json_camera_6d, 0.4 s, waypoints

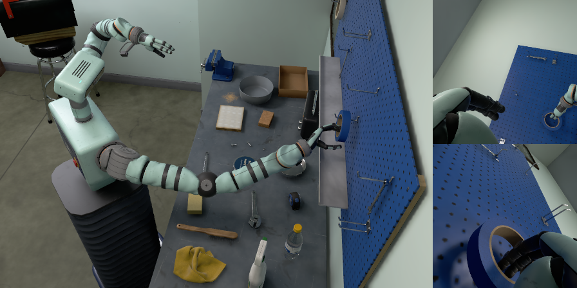R 429 -18 1382, 98 15 -10, 16 -98 14, 40, tips 13 13 104, 18 65 105, 4 65 106. L -187 -341 1483, 80 47 37, -40 -3 91, 81, tips 13 10 103, 18 -89 104, 3 -90 105. Camera 1537, -1 -69 -73
{"right": {"position": [0.429, -0.018, 1.382], "rotation": [0.078, 0.149, 0.986, 0.160, -0.978, 0.135], "gripper": 0.040, "thumb": [0.013, 0.013, 0.104], "index": [0.018, 0.065, 0.105], "middle": [0.004, 0.065, 0.106]}, "left": {"position": [-0.187, -0.341, 1.483], "rotation": [-0.436, 0.884, -0.167, -0.403, -0.026, 0.915], "gripper": 0.081, "thumb": [0.013, 0.010, 0.103], "index": [0.018, -0.089, 0.104], "middle": [0.003, -0.090, 0.105]}}

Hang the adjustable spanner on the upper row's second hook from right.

{"right": {"position": [0.408, -0.022, 1.384], "rotation": [0.078, 0.149, 0.986, 0.160, -0.978, 0.135], "gripper": 0.040, "thumb": [0.013, 0.014, 0.104], "index": [0.018, 0.064, 0.105], "middle": [0.004, 0.064, 0.106]}, "left": {"position": [-0.187, -0.341, 1.483], "rotation": [-0.436, 0.884, -0.167, -0.403, -0.026, 0.915], "gripper": 0.081, "thumb": [0.013, 0.010, 0.103], "index": [0.018, -0.089, 0.104], "middle": [0.003, -0.089, 0.105]}}
